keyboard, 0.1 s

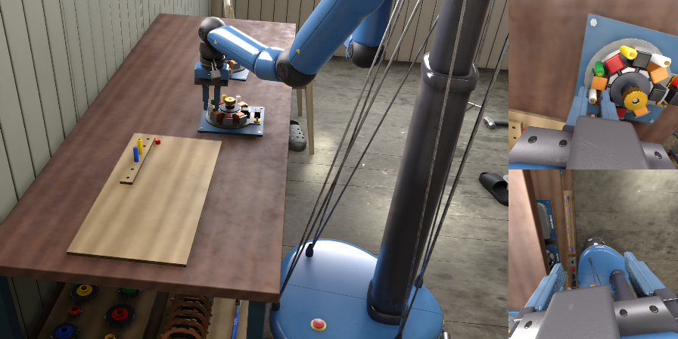R 304 675 1756, 0 100 0, 99 0 12, 94. L -88 724 1426, -1 100 0, 100 1 -1, 21. Base. Camera 783, 3 55 83, 100 -5 0

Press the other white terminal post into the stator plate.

L> r6 z5
